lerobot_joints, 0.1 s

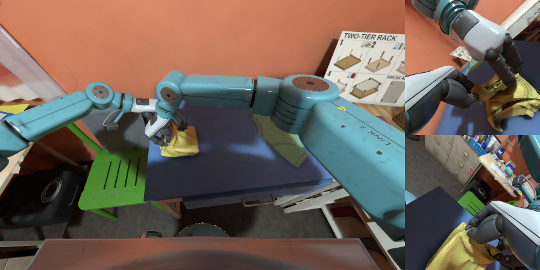R joints 88 -4 -93 73 90 -62 -23, 437 127 870, 2 -22 -97, -12 97 -22, 0, tips 11 45 122, 22 52 124, 3 56 126. L joints 69 49 -73 88 118 -43 -61, 532 146 872, 9 -32 -94, -25 91 -33, 0, tips 17 -46 122, 22 -58 126, 5 -52 124. Torso joints 271. Base. Head 0 55. Camera 155 0 1315, 57 0 -82, 0 -100 0
{"right_j1.pos": 88.5, "right_j2.pos": -3.7, "right_j3.pos": -92.9, "right_j4.pos": 72.7, "right_j5.pos": 89.9, "right_j6.pos": -62.4, "right_j7.pos": -22.7, "right_grip.pos": 0, "right_thumb_x.pos": 11.4, "right_thumb_y.pos": 45.3, "right_thumb_z.pos": 121.8, "right_index_x.pos": 21.9, "right_index_y.pos": 52.2, "right_index_z.pos": 124.5, "right_middle_x.pos": 2.6, "right_middle_y.pos": 55.7, "right_middle_z.pos": 125.5, "left_j1.pos": 68.8, "left_j2.pos": 49.5, "left_j3.pos": -73.4, "left_j4.pos": 88.4, "left_j5.pos": 118.1, "left_j6.pos": -43.1, "left_j7.pos": -61.3, "left_grip.pos": 0, "left_thumb_x.pos": 16.6, "left_thumb_y.pos": -45.7, "left_thumb_z.pos": 121.8, "left_index_x.pos": 22.0, "left_index_y.pos": -57.8, "left_index_z.pos": 125.7, "left_middle_x.pos": 5.2, "left_middle_y.pos": -52.5, "left_middle_z.pos": 123.9, "t1.pos": 270.9, "forward.pos": 0.0, "left.pos": 0.0, "turn_left.pos": 0.0, "pan.pos": -0.1, "tilt.pos": 54.9}

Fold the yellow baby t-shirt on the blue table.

{"right_j1.pos": 86.3, "right_j2.pos": -8.1, "right_j3.pos": -94.3, "right_j4.pos": 67.2, "right_j5.pos": 88.3, "right_j6.pos": -61.5, "right_j7.pos": -23.6, "right_grip.pos": 0, "right_thumb_x.pos": 18.7, "right_thumb_y.pos": 71.2, "right_thumb_z.pos": 107.5, "right_index_x.pos": 19.2, "right_index_y.pos": 33.7, "right_index_z.pos": 115.1, "right_middle_x.pos": 4.5, "right_middle_y.pos": 43.1, "right_middle_z.pos": 119.3, "left_j1.pos": 62.9, "left_j2.pos": 50.0, "left_j3.pos": -69.5, "left_j4.pos": 84.9, "left_j5.pos": 123.2, "left_j6.pos": -44.3, "left_j7.pos": -70.6, "left_grip.pos": 0, "left_thumb_x.pos": 19.6, "left_thumb_y.pos": -70.7, "left_thumb_z.pos": 108.4, "left_index_x.pos": 19.4, "left_index_y.pos": -34.1, "left_index_z.pos": 114.5, "left_middle_x.pos": 5.2, "left_middle_y.pos": -43.7, "left_middle_z.pos": 119.5, "t1.pos": 270.9, "forward.pos": 0.0, "left.pos": 0.0, "turn_left.pos": 0.0, "pan.pos": -0.1, "tilt.pos": 54.9}
